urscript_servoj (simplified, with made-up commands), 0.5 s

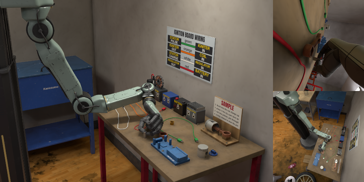R joints -3 18 84 -70 -106 16, 514 -188 22, -66 -55 -52, 61 -79 5, 0, tips 22 42 129, 24 69 131, 8 53 82, -13 50 73. Torso joints 564. Base. Camera 217 -1505 734, 18 92 -35, 98 -19 0
servoj([-0.0580, 0.3104, 1.4627, -1.2187, -1.8552, 0.2836])
rq_move(255)
set_thumb([0.022, 0.042, 0.129])
set_index([0.024, 0.069, 0.131])
set_middle([0.008, 0.053, 0.082])
set_ring([-0.013, 0.050, 0.073])
set_torso([0.564])
set_base([0.000, 0.000, 0.0000])

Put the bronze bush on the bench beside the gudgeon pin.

rq_move(234)
set_thumb([0.022, 0.034, 0.129])
set_index([0.023, 0.078, 0.130])
set_middle([0.008, 0.053, 0.087])
set_ring([-0.013, 0.049, 0.077])
set_base([0.000, 0.000, 0.0003])
